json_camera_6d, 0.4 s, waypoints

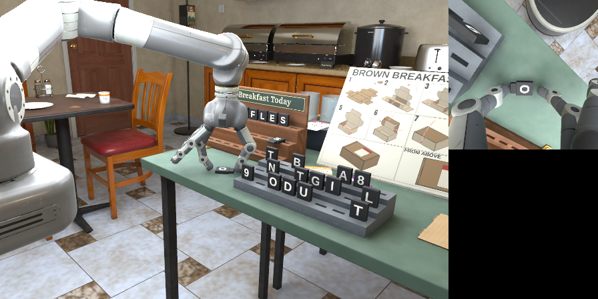R -1 37 957, -4 95 30, -99 -8 12, 56, tips 0 -41 175, 30 123 158, 0 38 178, -30 125 157. Base. Camera 340, 1 -96 -29
{"arm": {"position": [-0.001, 0.037, 0.957], "rotation": [-0.141, 0.287, -0.947, -0.989, -0.078, 0.124], "gripper": 0.056, "thumb": [0.000, -0.041, 0.175], "index": [0.030, 0.123, 0.158], "middle": [0.000, 0.038, 0.178], "ring": [-0.030, 0.125, 0.157]}, "base": [0.000, 0.000, 0.000]}

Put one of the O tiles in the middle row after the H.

{"arm": {"position": [0.000, -0.009, 0.943], "rotation": [-0.141, 0.287, -0.947, -0.989, -0.078, 0.124], "gripper": 0.057, "thumb": [0.000, -0.041, 0.175], "index": [0.030, 0.124, 0.157], "middle": [0.000, 0.039, 0.178], "ring": [-0.030, 0.124, 0.157]}, "base": [0.000, 0.000, 0.000]}
